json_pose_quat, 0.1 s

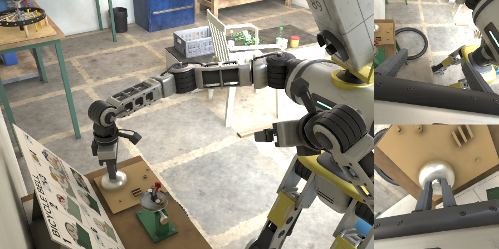R 559 -379 894, 0 0 -100, 49 87 0, 19. L 316 34 1168, -34 -73 -60, -91 42 0, 110. Camera 851 434 1621, -48 -68 -56, -81 58 -1
{"right": {"position": [0.559, -0.379, 0.894], "rotation": [0.001, -0.255, -0.967, 0.000], "gripper": 0.019}, "left": {"position": [0.316, 0.034, 1.168], "rotation": [0.378, 0.480, -0.754, 0.241], "gripper": 0.110}}

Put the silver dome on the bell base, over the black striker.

{"right": {"position": [0.559, -0.379, 0.900], "gripper": 0.015}, "left": {"position": [0.315, 0.034, 1.169]}}
